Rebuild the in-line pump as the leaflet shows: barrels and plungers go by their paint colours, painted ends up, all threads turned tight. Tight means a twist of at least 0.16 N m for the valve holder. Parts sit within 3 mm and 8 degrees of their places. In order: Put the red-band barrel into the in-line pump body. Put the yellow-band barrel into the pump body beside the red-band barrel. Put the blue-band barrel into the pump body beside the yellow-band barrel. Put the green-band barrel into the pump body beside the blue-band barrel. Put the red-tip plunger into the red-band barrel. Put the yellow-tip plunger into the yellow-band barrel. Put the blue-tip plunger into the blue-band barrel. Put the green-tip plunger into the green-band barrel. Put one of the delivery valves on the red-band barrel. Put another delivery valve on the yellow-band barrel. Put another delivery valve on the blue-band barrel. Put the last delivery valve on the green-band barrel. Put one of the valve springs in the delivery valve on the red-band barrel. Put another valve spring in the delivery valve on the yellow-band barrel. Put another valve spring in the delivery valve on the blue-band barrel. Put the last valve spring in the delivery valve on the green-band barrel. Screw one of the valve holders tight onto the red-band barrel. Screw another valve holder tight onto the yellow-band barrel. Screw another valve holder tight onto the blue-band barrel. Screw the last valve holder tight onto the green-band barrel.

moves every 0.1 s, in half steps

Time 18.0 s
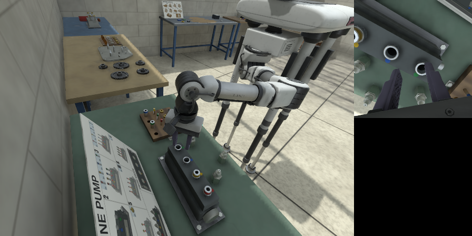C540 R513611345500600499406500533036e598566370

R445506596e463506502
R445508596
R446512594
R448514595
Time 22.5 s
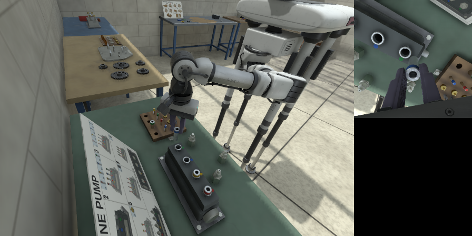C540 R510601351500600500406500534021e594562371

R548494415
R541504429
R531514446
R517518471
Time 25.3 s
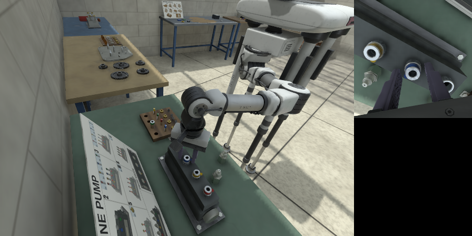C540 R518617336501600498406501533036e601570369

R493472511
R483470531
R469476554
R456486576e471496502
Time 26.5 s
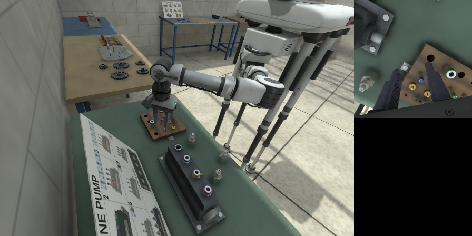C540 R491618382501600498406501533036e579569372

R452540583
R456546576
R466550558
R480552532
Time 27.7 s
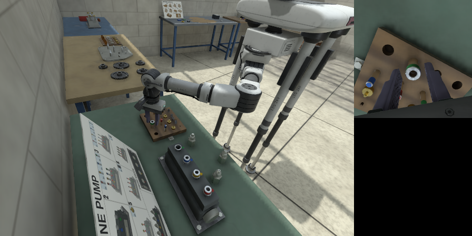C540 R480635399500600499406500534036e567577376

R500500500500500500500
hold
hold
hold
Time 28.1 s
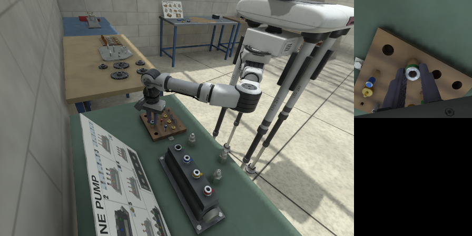C540 R480635399500600499406500534021e567577376

R500498500
R500488500
R500474498
R504454493500500500490
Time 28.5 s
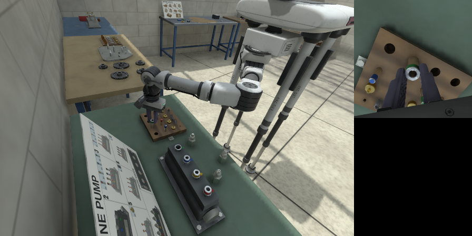C540 R481632399500600499406500534021e567576376

R510440482
R523432460
R536432443
R543436430
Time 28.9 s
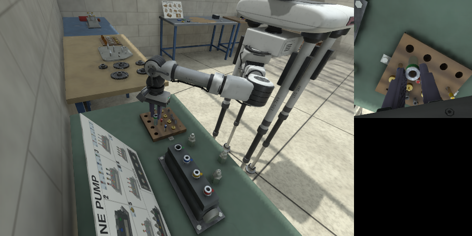C540 R487617390500600499406500534021e573569374

R544442424
R547448420
R549452419
R550458417
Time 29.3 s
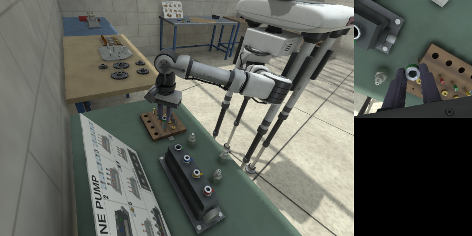C540 R497606372499600499406500534021e584564372

R550462417
R550470417
R547480420
R539496435
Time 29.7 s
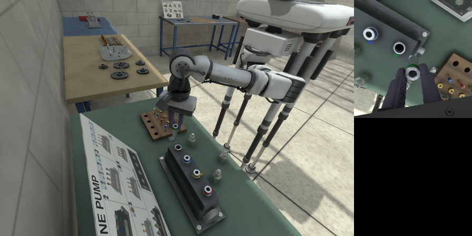C540 R508600355500600499406500534021e593562371

R529512453
R516520473
R504520491
hold
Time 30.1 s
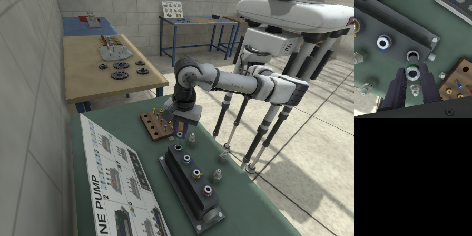C540 R511604350500600499406500534021e597564370

R500502500
hold
hold
R500510500
R500520500
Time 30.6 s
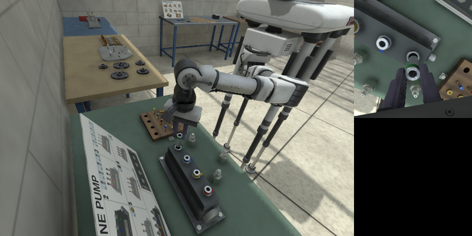C540 R511606350500600499406500534021e597565370

R500532498
R500538500
R500542500e503530495
R500540500
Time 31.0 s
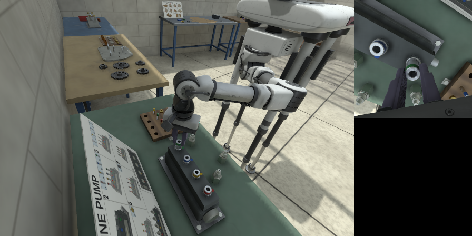C540 R511614350500600499406500534021e597569369

R500530500
R500518500
hold
hold
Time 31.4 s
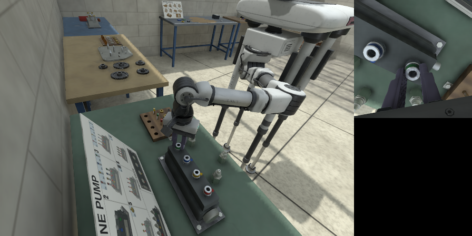C540 R511618350500600499406500534021e598572369

hold
R500500500500500500510
hold
hold
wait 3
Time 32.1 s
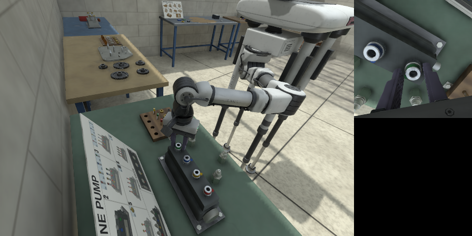C540 R511618350500600499406500534031e598572369

R500494500
R500484500
R497474512
R491468529
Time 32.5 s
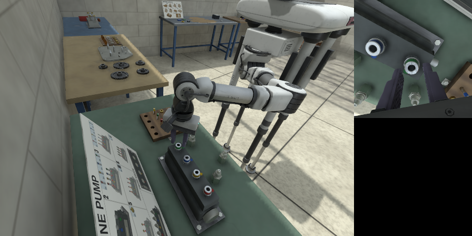C540 R511614351500600499406500534031e598570369

R480472551
R472486576
R469502591
R466514597
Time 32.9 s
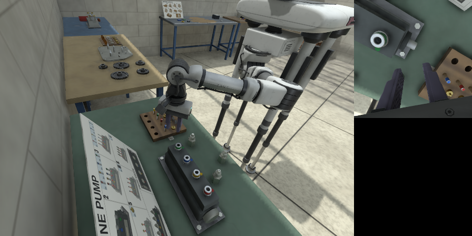C540 R504612368500600499406500534031e594568370

R466522595
R468526595
R468530593
R467536591502500500500
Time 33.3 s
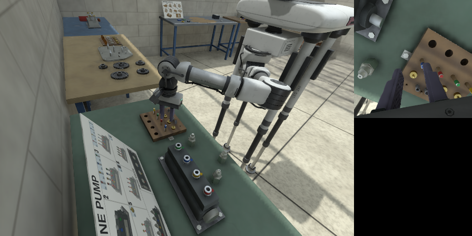C540 R497618389500600499406500534031e585569371

R470544586
R474548578
R478550561
R487552538
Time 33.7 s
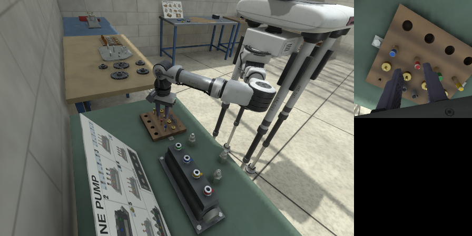C540 R491629404500600499406500534031e576573373

R494544517
R499530506
R500518500
hold
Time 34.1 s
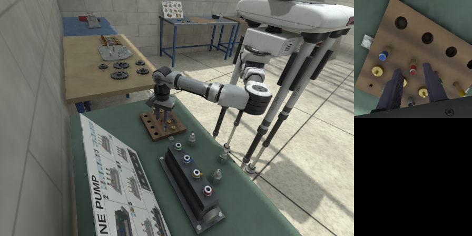C540 R491635405500600499406500534031e574577373

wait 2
R500498500500500500469
R498500500
R498500500
hold
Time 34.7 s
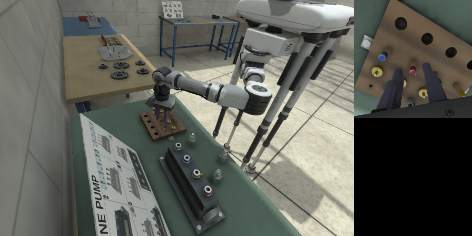C540 R491635405500600500406500534023e574577373

hold
hold
hold
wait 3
R500494500
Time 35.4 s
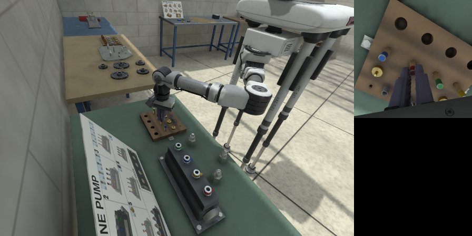C540 R491634405500600500406500534008e574577373

R500482500
R503462497
R505440489
R511428470
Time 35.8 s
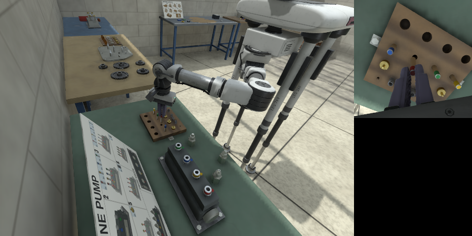C540 R492624403500600499406500534008e575573373

R523428446
R531436429
R535444420
R536452414
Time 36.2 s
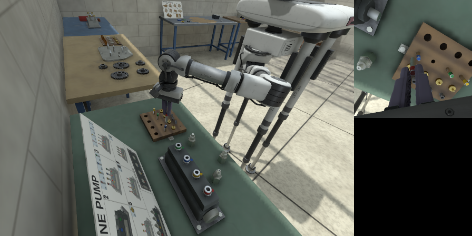C540 R499611388500600500406500534008e584567371

R537458410
R539464408
R539470408e541480499
R540472407e540470503
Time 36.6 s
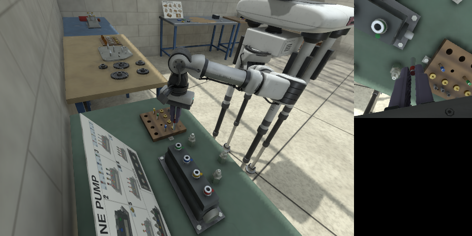C540 R507603368500600500406500534008e594563370

R540472407e534474504
R540476407
R540480405
R540482405
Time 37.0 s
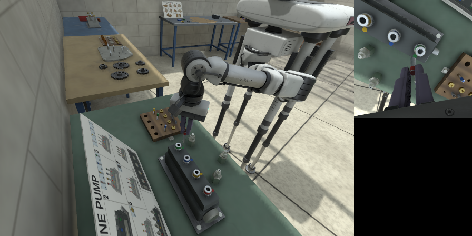C540 R517598347500600500406500534008e600560371

R540484405
R540486405
R540490405
R540496407
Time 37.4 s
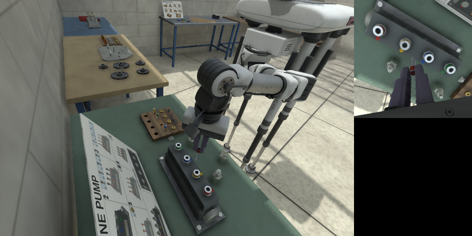C540 R526595326499600500406499534008e601560371

R537502408
R533508419
R526516438
R515522460
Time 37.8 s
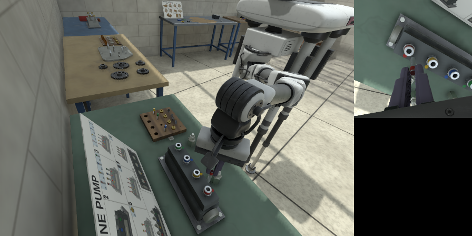C540 R533597311499600500406500534008e596561371

R506522481
R501514494
R500506500
hold
hold
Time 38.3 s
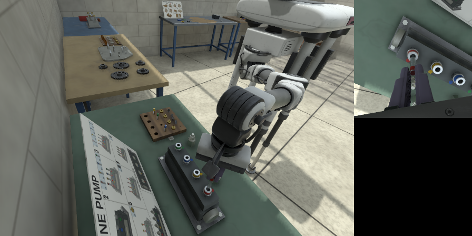C540 R533600309499600499406500534008e596563370

R500500500
R500504500
R500512498
R500522498
R500526500
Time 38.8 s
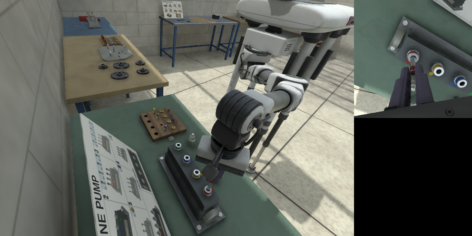C540 R533602309500600499406500534008e596564370

R500532500
R500536500
R498538500
R498536500
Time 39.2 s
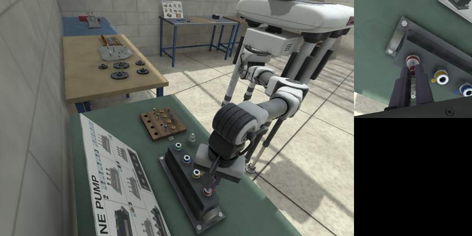C540 R533609309500600499406500534008e598568369

R500526500
R500518500
R500510500
hold
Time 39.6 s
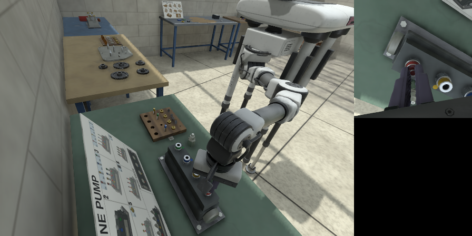C540 R533614309500600499406500534008e599570369

hold
hold
R500500500500500500516
hold
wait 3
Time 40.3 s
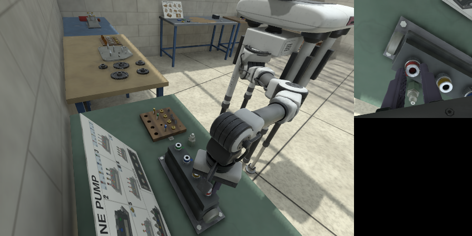C540 R533614309500600499406500534025e599570369

hold
R500494500
R500482502
R492476517
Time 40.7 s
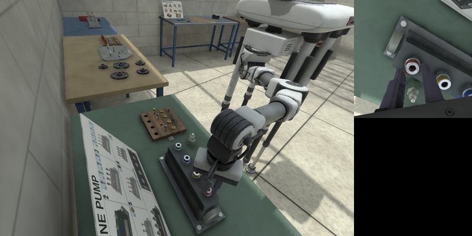C540 R533612309500600499406500534024e599569369

R480474541
R470480567
R461488590
R457496599
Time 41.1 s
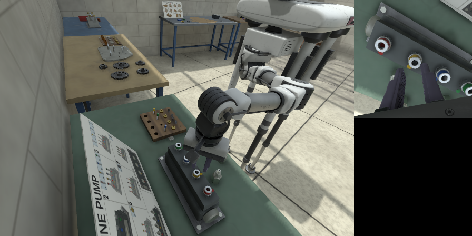C540 R526609325500600499406500534024e602566369

R456500601
R454504602
R454508602
R454510602
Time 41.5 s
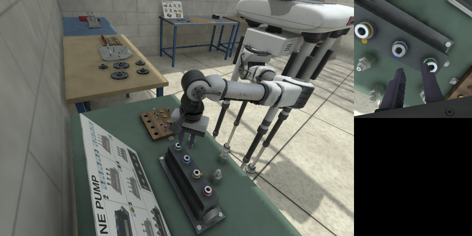C540 R516610347500600499406500534024e602566369

R454510602
R454512602
R456514601
R457516599
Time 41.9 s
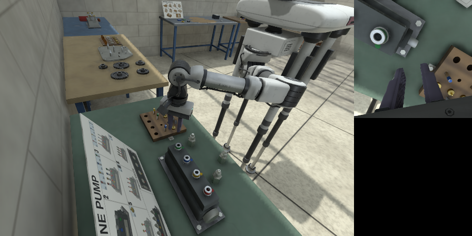C540 R506613369500600499406500534024e595565370

R455516598
R454518600
R456520601
R456522601
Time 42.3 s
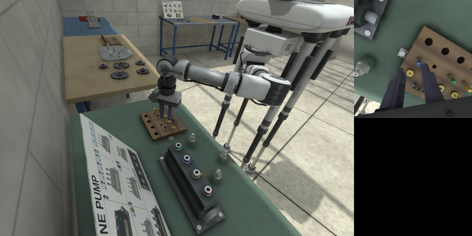C540 R497616388500600499406500534024e584566372

R457522599
R455524598
R455528598
R458532593
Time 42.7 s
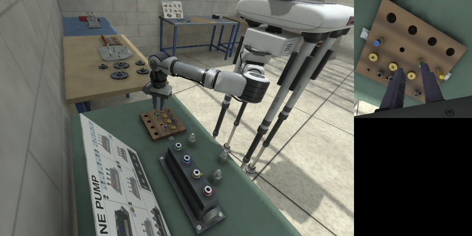C540 R486623413500600499406500534024e569567376

R462534586
R470536569
R481540547
R488536524
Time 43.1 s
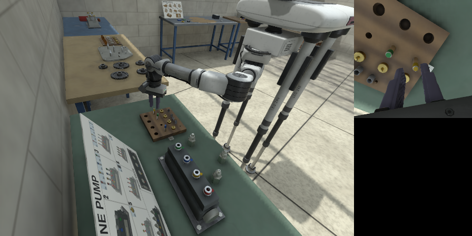C540 R480631426500600499406500533024e558570381

R496530509
R500518502
hold
R500502498
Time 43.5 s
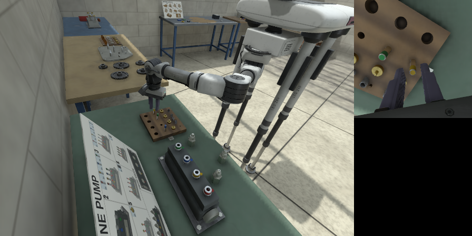C540 R479634426500600500406500533024e557572382

hold
hold
R500500500500500500476
hold
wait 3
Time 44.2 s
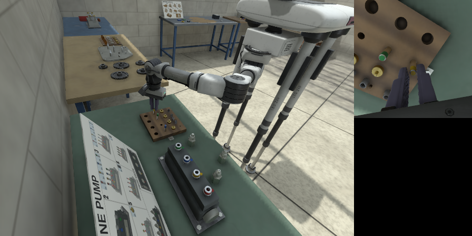C540 R479635426500600500406500533009e557573381

hold
hold
hold
R500492500
R500480500
